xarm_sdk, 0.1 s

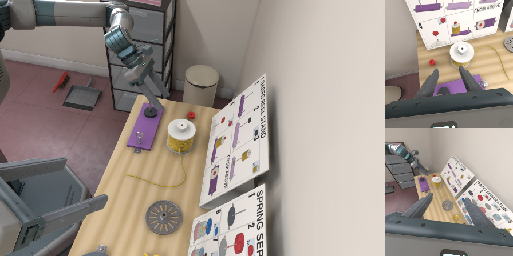R 523 -452 1221, 53 62 -57, 76 -65 0, 100. L 650 80 940, 57 -17 -80, -29 -96 0, 64. Base. Camera 667 -726 1668, 9 68 -73, 99 -2 10
right.set_servo_cartesian([523.0, -452.0, 1221.5, 180.0, -55.2, 49.4])
right.set_gripper_position(664)
left.set_servo_cartesian([650.0, 80.2, 940.5, 180.0, -36.6, -16.5])
left.set_gripper_position(424)
base.move(0.0, 0.0, 0.0)

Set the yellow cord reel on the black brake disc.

right.set_servo_cartesian([522.9, -451.9, 1221.6, 180.0, -55.2, 49.4])
left.set_servo_cartesian([696.5, 26.4, 942.5, 179.9, -37.3, -19.1])
base.move(0.1, 0.0, 0.0)
